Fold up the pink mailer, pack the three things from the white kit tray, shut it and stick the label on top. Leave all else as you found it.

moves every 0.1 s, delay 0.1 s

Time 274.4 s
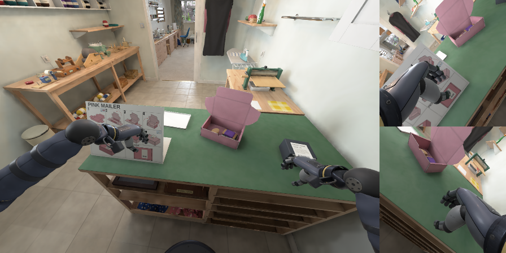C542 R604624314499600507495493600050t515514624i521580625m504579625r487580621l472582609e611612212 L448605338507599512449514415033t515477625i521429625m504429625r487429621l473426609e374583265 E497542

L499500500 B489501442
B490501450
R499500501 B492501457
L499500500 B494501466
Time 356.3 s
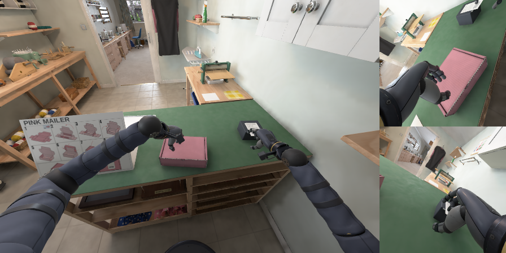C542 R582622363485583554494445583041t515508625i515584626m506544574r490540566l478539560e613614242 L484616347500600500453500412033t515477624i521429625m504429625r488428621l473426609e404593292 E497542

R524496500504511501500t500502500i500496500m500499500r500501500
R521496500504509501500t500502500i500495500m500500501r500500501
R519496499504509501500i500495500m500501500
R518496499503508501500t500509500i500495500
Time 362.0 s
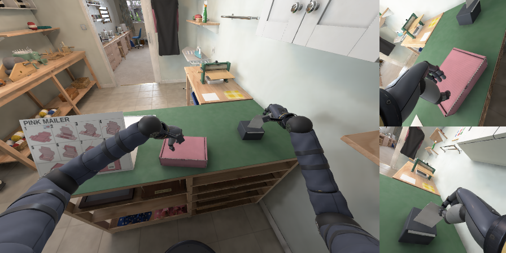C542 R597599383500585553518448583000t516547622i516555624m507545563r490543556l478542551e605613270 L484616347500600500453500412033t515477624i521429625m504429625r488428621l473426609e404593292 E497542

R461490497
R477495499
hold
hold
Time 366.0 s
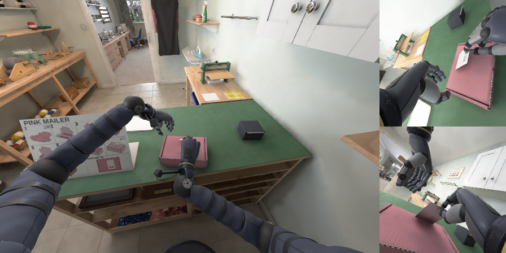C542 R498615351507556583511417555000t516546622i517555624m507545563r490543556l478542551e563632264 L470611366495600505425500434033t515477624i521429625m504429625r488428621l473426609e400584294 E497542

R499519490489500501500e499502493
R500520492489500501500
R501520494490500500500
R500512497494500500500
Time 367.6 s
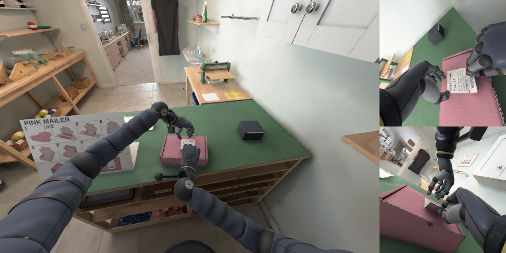C542 R499627348506572569512431571000t516546622i516554624m507545563r490543556l478542551e562633261 L495624368497600506407500464033t515477624i521429625m504429625r488428621l473426609e420588302 E497542

hold
R500500500
L499499500
hold
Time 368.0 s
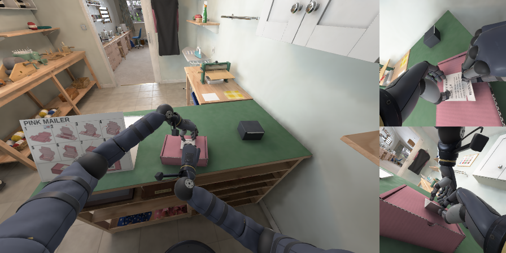C542 R499627348506572569512431571000t516546622i516554624m507545563r490543556l478542551e562633261 L499626367497600507405499468033t515477624i521429625m504429625r488428621l473426609e423589303 E497542

hold
hold
L501499501
hold
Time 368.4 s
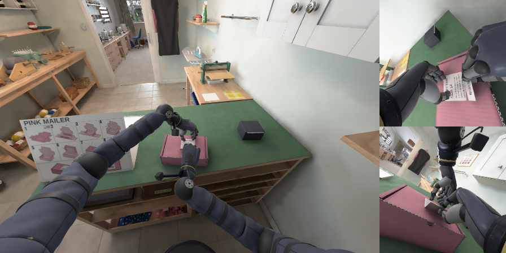C542 R499627348506572569512431571000t516546622i516554624m507545563r490543556l478542551e562633261 L499626367497600507405500468033t515477624i521429625m504429625r488428621l473426609e423589303 E497542

hold
Rt504523488
hold
L499502498
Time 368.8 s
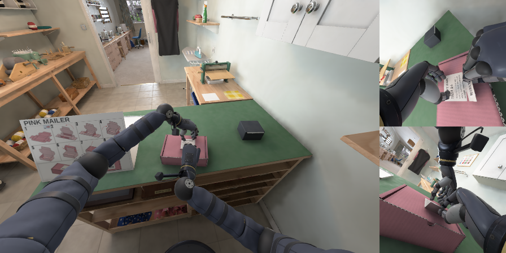C542 R499627348506572569512431571000t516546622i516554624m507545563r490543556l478542551e562633261 L499626368497600507405500468033t515477624i521429625m504429625r488428621l473426609e423589303 E497542

L497507494
L497510493
L498510495
L500506498
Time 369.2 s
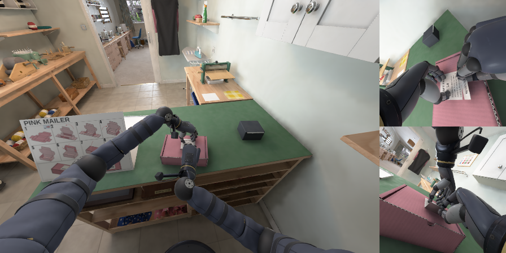C542 R499627348506572569512431571000t516546622i517554624m507545563r490543556l478542551e562633261 L498628366498600507405500468033t515477624i521429625m504429625r488428621l473426609e421591302 E497542

L500506499
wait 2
Rt502513495i504481491 Lt500501500i500499501
Rt501500500i500499500
Rt500498500i500501500 Li500498501
Rt500497500i500503500
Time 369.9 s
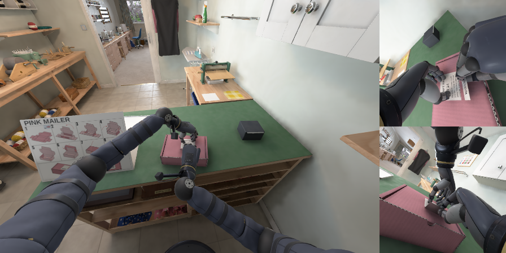C542 R499627348506572569512431571000t516544623i516555624m507545563r490543556l478542551e562633261 L499629366498600507405501468034t515478624i521430625m504429625r488428621l473426609e421591302 E497542

Rt500497500i500503500
Rt499489500i499509500m500500502r500499502l500499501
Rt499485501i499507501m500500504r500497503l501498505
Rt499484502m500499504r500498506l500499503 Li501497500
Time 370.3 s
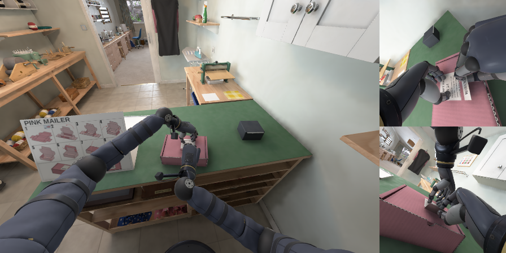C542 R499627348506572569512430571000t516538623i516561624m507545564r490542557l478541552e562633261 L499629366499600507405501468034t515478624i521430625m504429625r488428621l473426609e421592302 E497542

Rt499487502i499502501m500499507r500499504l501498504
Rt499491501m500500505r500500503l501498503
R500500497t500492501i500501500r500500502 Li501497501
R498499490i500501500m499500502r500500502l500500502
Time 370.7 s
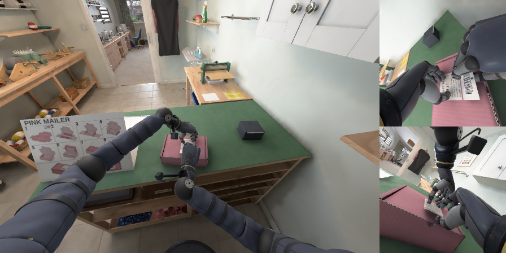C542 R499626348506572569512430571013t515527624i515565625m507544571r490540562l479539557e562633261 L498629366498600507405501468034t515478624i521429625m504429625r488428621l473426609e421591302 E497542

R499496480t499492501i500502500m499500502r500500502 Lt500499500
R503490471r500500502l500500501 Lt499499500
R512485470m500500502r500500502l500500502e513502486
R522482478499500500500t499497500e520500491 Li499495501
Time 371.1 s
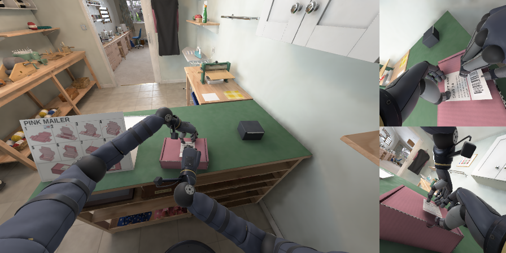C542 R500624340506572569512430571020t515521625i515567625m506544573r490540565l479539558e565634256 L499628365498600507405501468034t516478624i522429625m504429625r488428621l473426609e421591302 E497542

R533482490498500501500t499500499
R543485502497500500500t498502499
R547487510497500500500t497503499 Li499498501
R546488514t497505500e539488505 Li499500500
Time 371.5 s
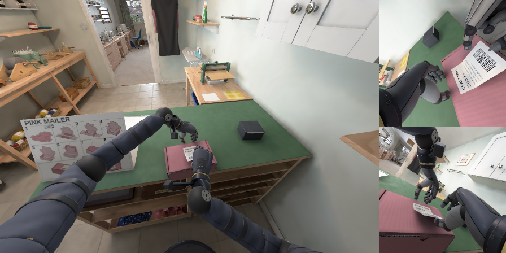C542 R512618336505573568512432572021t517520625i515567625m506544574r490540566l479539560e574633254 L499629366498600507405501468035t515477624i521426626m504429625r488428621l473426609e421591302 E497542

R543488516t498505500 Li500503500
R542488517t498505500 Li500503499
R541490518
R541491520t499503500e536480503
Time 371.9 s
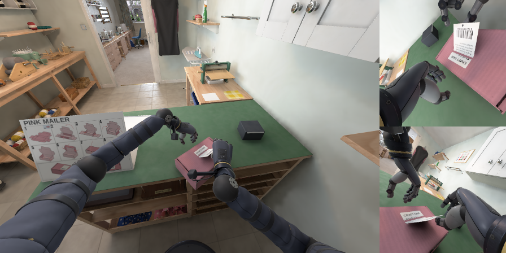C542 R531613343505574567512433573016t514524625i515567625m506544574r490540566l479539560e590627255 L498630366497600507405500468034t515477624i521428626m504429625r488428621l473426609e421592301 E497542

R532494517t500503500e529482503
R516497509t500503499e514491501
hold
R499499499
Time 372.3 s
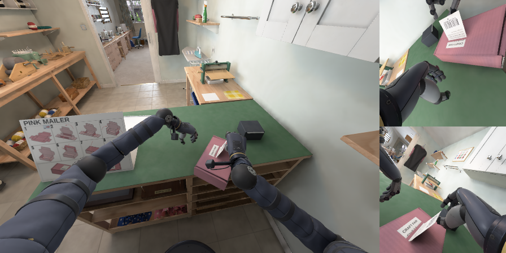C542 R544610349505574567512433573014t514527624i515567625m506544574r490540566l479539560e601621256 L498630365497600507405500468034t515477624i521428625m504429625r488428621l473426609e421592301 E497542

Rt501501500
hold
L500498500t500497500i500503500m500503500r500503500l500503500
L500491500t501494499m500502500
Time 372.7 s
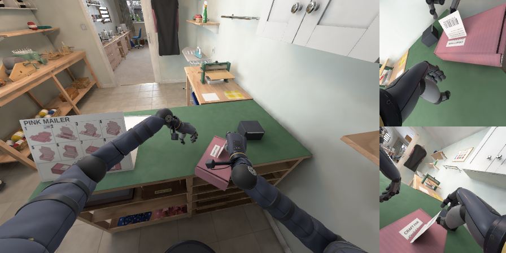C542 R544610349505574567512433573013t514527624i515567625m506544574r490540566l479539560e601621256 L498630366497600507405500468034t515477624i521428625m504429625r488428621l473426609e421592301 E497542

L499483500t500497500m500503500l500502500
Rt501500500 L499482500t500499500m500501500r500504500l500504500
L501485499500500499500t501491498i500505499m500503499r500505500l500506500
L504491497500500497500t500499500i500502500m500503500r500503500l500503500
